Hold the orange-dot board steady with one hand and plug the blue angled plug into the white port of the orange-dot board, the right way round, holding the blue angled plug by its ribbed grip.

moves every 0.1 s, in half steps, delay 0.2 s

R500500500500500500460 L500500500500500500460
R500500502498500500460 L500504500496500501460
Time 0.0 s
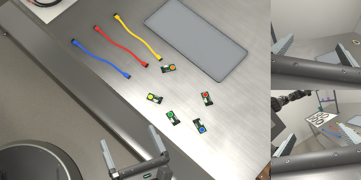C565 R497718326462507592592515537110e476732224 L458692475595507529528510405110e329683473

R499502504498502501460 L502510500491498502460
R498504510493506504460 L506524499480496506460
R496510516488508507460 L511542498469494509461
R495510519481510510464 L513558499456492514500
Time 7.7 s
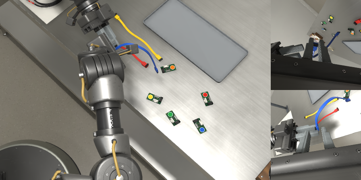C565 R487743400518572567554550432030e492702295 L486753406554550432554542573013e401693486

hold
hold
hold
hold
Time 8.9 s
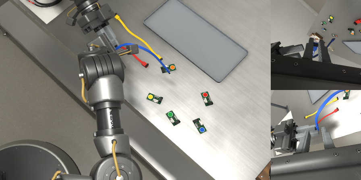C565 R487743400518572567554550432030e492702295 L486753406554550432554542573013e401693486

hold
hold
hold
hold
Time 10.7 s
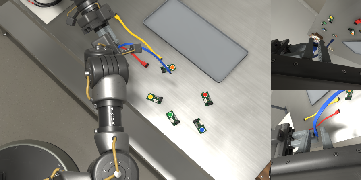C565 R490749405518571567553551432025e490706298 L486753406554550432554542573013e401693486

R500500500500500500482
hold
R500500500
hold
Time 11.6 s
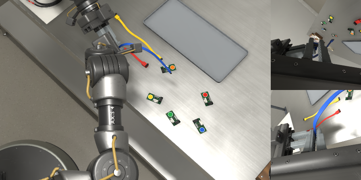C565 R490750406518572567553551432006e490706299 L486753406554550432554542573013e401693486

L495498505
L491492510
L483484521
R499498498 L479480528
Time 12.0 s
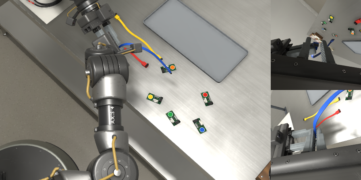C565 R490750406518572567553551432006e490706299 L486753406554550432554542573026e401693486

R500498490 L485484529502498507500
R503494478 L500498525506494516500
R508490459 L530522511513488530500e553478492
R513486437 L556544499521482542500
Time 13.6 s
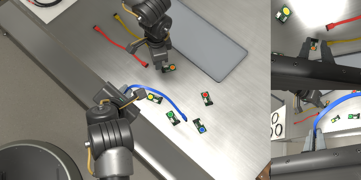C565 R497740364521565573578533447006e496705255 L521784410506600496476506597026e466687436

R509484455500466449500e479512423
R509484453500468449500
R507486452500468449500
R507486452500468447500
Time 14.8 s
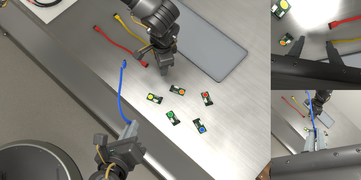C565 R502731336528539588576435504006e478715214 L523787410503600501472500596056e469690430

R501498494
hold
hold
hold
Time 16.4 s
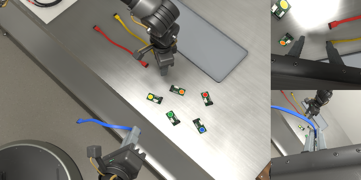C565 R502730333529535589564424509006e474716209 L523787410503600501472500596056e469690430

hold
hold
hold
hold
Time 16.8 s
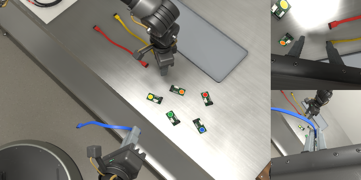C565 R502730333529535589564424509006e474716209 L523787410503600501472500596056e469690430

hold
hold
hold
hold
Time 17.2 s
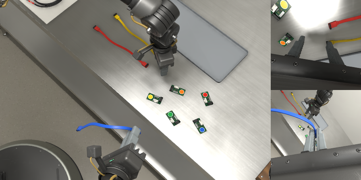C565 R502730333529535589564424509006e474716209 L523787410503600501472500596056e469690430

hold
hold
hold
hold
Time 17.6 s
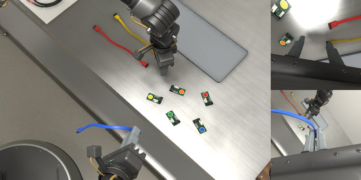C565 R502730333529535589564424509006e474716209 L523787410503600501472500596056e469690430

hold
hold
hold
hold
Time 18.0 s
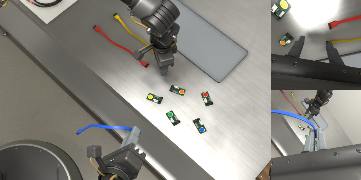C565 R502730333529535589564424509006e474716209 L523787410503600501472500596056e469690430

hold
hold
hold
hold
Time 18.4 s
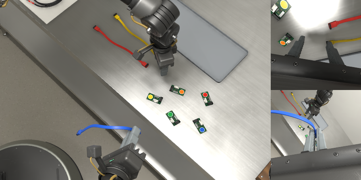C565 R502730333529535589564424509006e474716209 L523787410503600501472500596056e469690430

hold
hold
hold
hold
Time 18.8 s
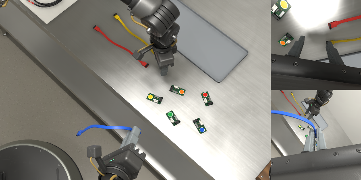C565 R502730333529535589564424509006e474716209 L523787410503600501472500596056e469690430

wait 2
L501502496500504500500
L504502491500510500500
L509502481500520500500
L512502476500528500497
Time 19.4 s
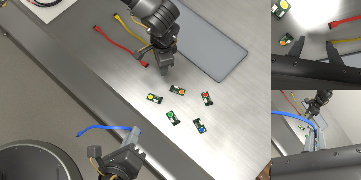C565 R502730333529535589564424509006e474716209 L523787410503600501473500596056e469690429

L515504471500534500500
L516504469500536500500
L516504469500536500500
L516504469500536500500
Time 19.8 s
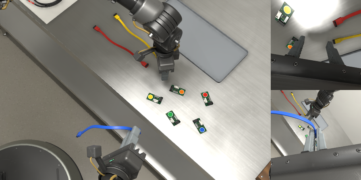C565 R502730333529535589564424509006e474716209 L525787406503600500490500599056e471690425

L515504471500536500500
L518504469500536498500
L515506471500534498497
L512508474500530500500
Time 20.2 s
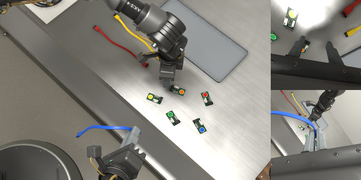C565 R502730333529535589564424509006e474716209 L528788400503600499512500599055e473691417

L508514483500522500497
L505520489500512500500
L503524497502504500497e497530485
L502522500e497530489
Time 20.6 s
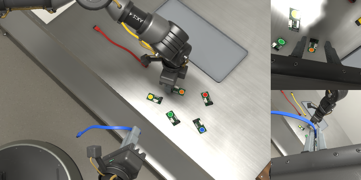C565 R502730333529535589564424509006e474716209 L531790395503600499534500594047e475692410

L500518500500500500497
L500508502
L498506500500500500497
hold
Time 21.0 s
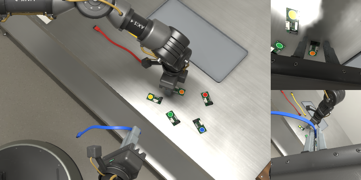C565 R502730333529535589564424509006e474716209 L531794394503600499537500593041e475697408

L500502500500500500497
hold
L500502502500500500497
hold
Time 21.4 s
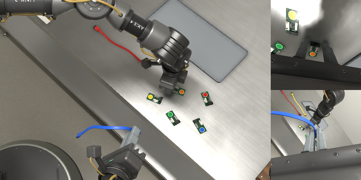C565 R502730333529535589564424509006e474716209 L531795394503600499537500593036e475698408

L500502502500500500497
hold
L500502500500500500497
hold
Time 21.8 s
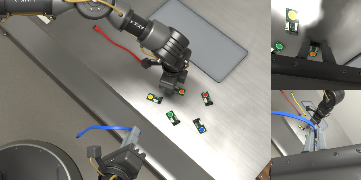C565 R502730333529535589564424509006e474716209 L531795394503600499538500593029e475698408

L500502500500500500497
hold
hold
hold
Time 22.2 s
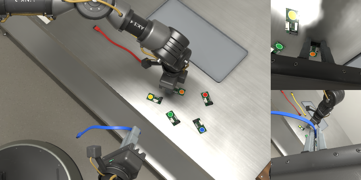C565 R502730333529535589564424509006e474716209 L531795394503600499538500593025e475698408

hold
L498496501500500498490
L498490501500500498490
L494474501500500500490
L490458498
L486442499499502498500
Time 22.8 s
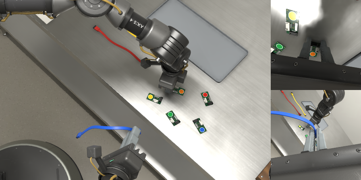C565 R502730333529535589564424509006e474716209 L531795394503600499538500593024e474697409

L484436498499508496500
L486438497497520487500
L491444494497530479500
L494450490497540470500
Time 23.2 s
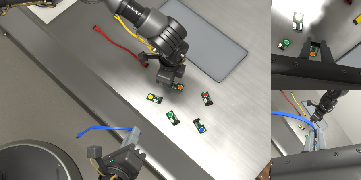C565 R502730333529535589564424509006e474716209 L529784394505600499540499592024e473689417

L493452488500544467500e472458567
L493452488500546465500e468458566
L495452488503546464500e467462560
L495454488507546463500e469472552
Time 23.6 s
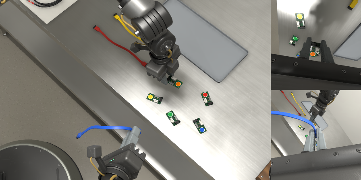C565 R502730333529535589564424509006e474716209 L527775392520598495557493581024e468679431

R501500502500500498500 L495452488509544461500e470476546
R508500510501504496500 L495450488511542462500e472476541
R519498523499510494500 L494452490513542462500
R536498548498520489500 L492450490516540461500
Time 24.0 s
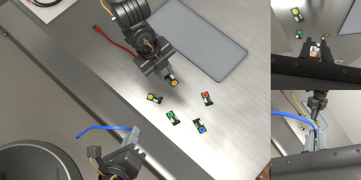C565 R502730333529535589564424509006e474716209 L526764389544589488577469556024e462673441

R552498568498530483500 L492452490518538459500
R556500583500532484500e544538601 L494450490520536458500
R553500587499528485500 L494452490522534458500
R542500590500518490500 L495450488522532458500e477500529
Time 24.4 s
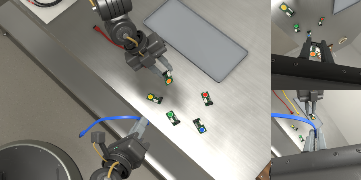C565 R509729341542533585559419502006e480720219 L525754387563576482577443529024e457669449

R531502592499510494500 L492452490522528460500
R523502592 L494462492518520467500
R520502589 L495476495513514479500
R516504578e515496574
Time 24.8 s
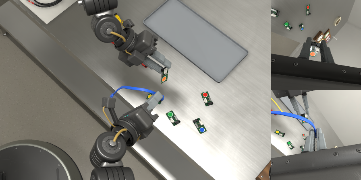C565 R518730359555529578553415495006e486726240 L524744385577559477561421503024e452669455

R513506567e519478560
R510506552e520464544
R505506538e518462535
R502506525e513470522
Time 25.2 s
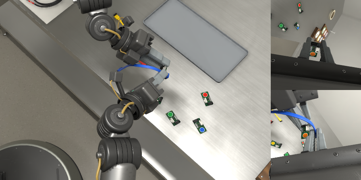C565 R521730375555529578552415495006e490725256 L523741385581553476553416494024e450671457

R501506515e507482512
L500498500
hold
R498500500 L500500500500500498500
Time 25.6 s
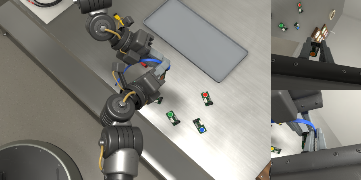C565 R522732381556529578552415495006e493719261 L523741385581553476553416494024e450671457

hold
L498500500
hold
hold
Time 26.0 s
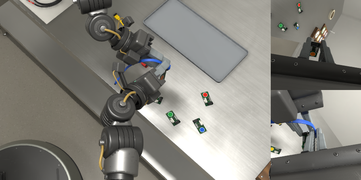C565 R522732381555529578552415495006e493719261 L523741385582553476553415494024e450672457

R500502502500502502500e504492501
R498506501e505484503
R498506501e505484503
R496506501e504488501
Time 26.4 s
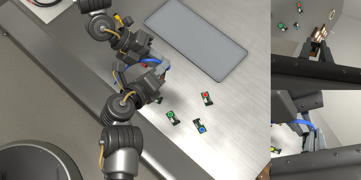C565 R522732381556530578553415495006e493718261 L523741385582552476553415494024e450671457

R496504499e502496500
R496504499
R496506501
R496508501
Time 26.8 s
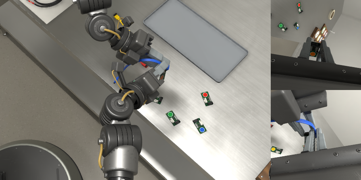C565 R521733381556530577553415495006e494716261 L523741385582552476553415494024e450671457

R495510503500500502500 L502496499
R493510502499500504500 L502494499
R493512502499498506500 L504492499
R491514502498496508500 L505488497
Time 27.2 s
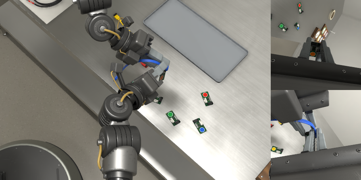C565 R521734381556530577553415494006e493717261 L523742385581553476553416494024e450671457

R489516502498496508500 L507486498
R489518502496498507500 L507484498
R489520503496496507500 L509484498
R489520503496496507500
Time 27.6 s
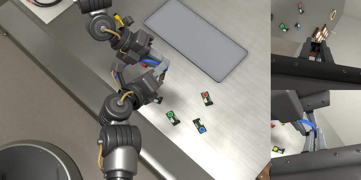C565 R521735381555531577555417494006e493717261 L523741385581554476554416493024e450671457

hold
R491514502497498503500
R494508501498498501500 L505488497
R496504501499498498500 L503492497
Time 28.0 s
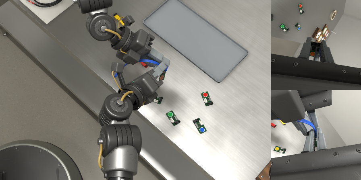C565 R520735381555532577556417494006e493717262 L523741385580555476555417493024e450670457

R500500500499500496500 L500496498
R502498500501500494500 L500500498
R504494501501500496500e503488503 L498502500
R504494501501500496500e504486499
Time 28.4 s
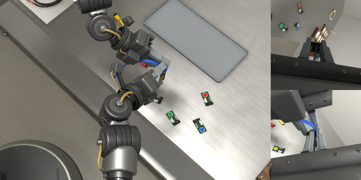C565 R520735381556531577554416495006e493717261 L523741385581553476553416494024e450671457

Re504488501
R502496500
hold
hold
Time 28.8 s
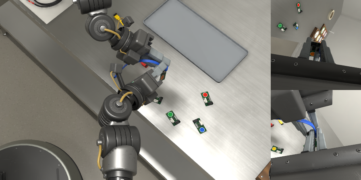C565 R521735381556530577552415495006e494715261 L523741385582552476552415495024e450672457

R502498500502502500500
R500500500501500502512 L498502500
L498500500
R500498500500500500500
R500500500
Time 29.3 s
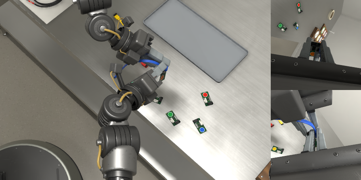C565 R520735381556530577553415494006e494715261 L523741385582552476553415495024e450672457

hold
R497498497
R492496490
R486492480
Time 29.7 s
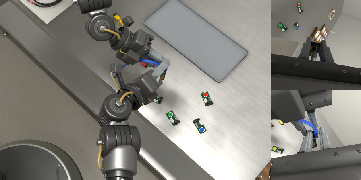C565 R521735381556530577553415494018e494715262 L523741385582552476553415494024e450672457

R481490469500500500516
R480486454
R483486440 L500500500500500502500
R490488423 L500502500499498504500
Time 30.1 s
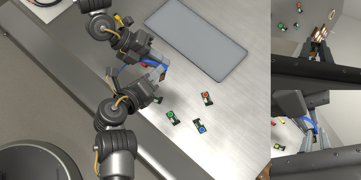C565 R518733377556530577553415494019e494715258 L523741385582552476553415494024e450672457

R493490410 L500504500496494509500
R495490400 L500506500492488517500
R495488400 L500510502488482526500
R497488403 L501514506485476536500e520456461
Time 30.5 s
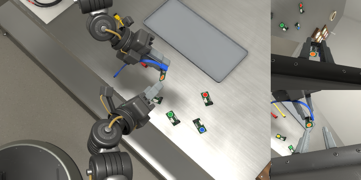C565 R515731361556530577553415494034e492713244 L523742385580555477556417498024e451671457

R497488411 L500518508481470543500e520454458
R498492432 L500518510482464547500
R498494456 L498520510482462547500
R498498481 L498518510485460546500
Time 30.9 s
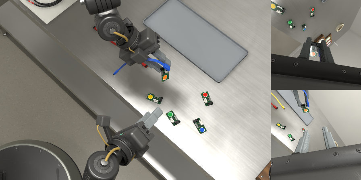C565 R515729342556530577553415494034e486710224 L523745386568571482574435518024e454664450

R501500494 L498520510487458546500
L498518510491456545500
L498518508494454544500
L499516506493452539500e527500449
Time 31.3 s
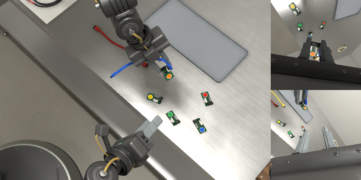C565 R514728338556530577553415494034e483708218 L523748388549587489581460542024e459660441

L501516506493450537500
L504514509491450531500
L508516508488448526500
L512518509483444519500
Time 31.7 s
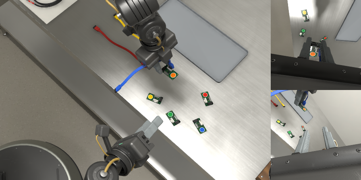C565 R515728338556530577553415494034e483708218 L523751389525597496571485569024e464660431

L517518508482442514500
L516518510483442512500
L519518509483442512500
L519518509482442514500
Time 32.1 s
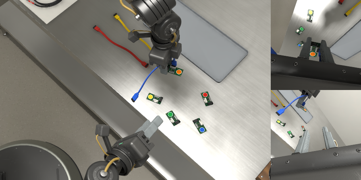C565 R515728338556530577553415494034e483708218 L525755391511599491535504593024e467667428

L519518509484442515500
L519518509486440517500e510528486
L519518509486440517500
L519518509487442520500
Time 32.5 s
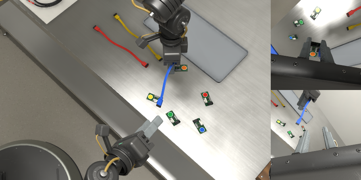C565 R515728338556530577553415494034e483708218 L529759393506598483494517598024e469674428

L517518506487442520500
L517518506489444520500
L517518508489446520500
L515514508491454519500
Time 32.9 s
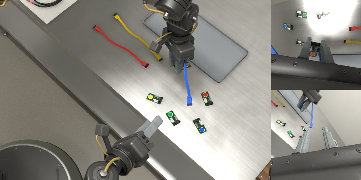C565 R515728338556530577553415494034e483708218 L533763394501597476453522585024e472680423

L511512507494462517500e515526436
L510506502495474511500e510518451
L506504501499484506500
L503502503500492502500
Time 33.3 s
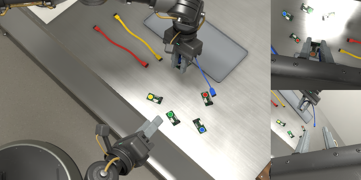C565 R515728338556530577553415494034e483708218 L535765396498595470429519568024e475687412

hold
hold
hold
hold
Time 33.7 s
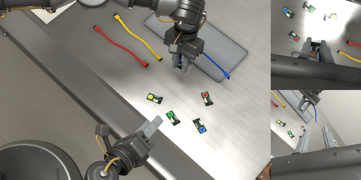C565 R515728338556530577553415494034e483708218 L536766396497595469424518562024e475688408

hold
hold
hold
hold
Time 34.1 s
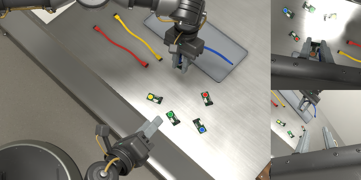C565 R515728338556530577553415494034e483708218 L536766396497595469424518562024e475688408

hold
hold
hold
hold
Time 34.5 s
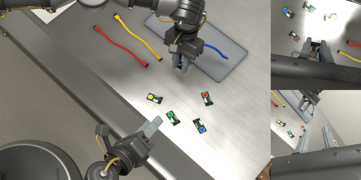C565 R515728338556530577553415494034e483708218 L536766396497595469424518562024e475688408

hold
hold
hold
L492504498500498502500
